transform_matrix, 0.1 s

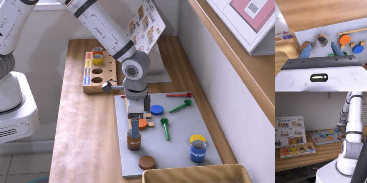R 428 -359 920, -1 1 -100, 41 91 0, 69. Camera 65 -1147 1626, 35 76 -55, 91 -42 1
matrix: -0.913 0.407 -0.005 0.428 0.407 0.913 0.006 -0.359 0.007 0.003 -1.000 0.920; gripper: 0.069

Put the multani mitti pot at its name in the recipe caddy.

matrix: -0.913 0.408 -0.005 0.427 0.408 0.913 0.006 -0.358 0.007 0.003 -1.000 0.914
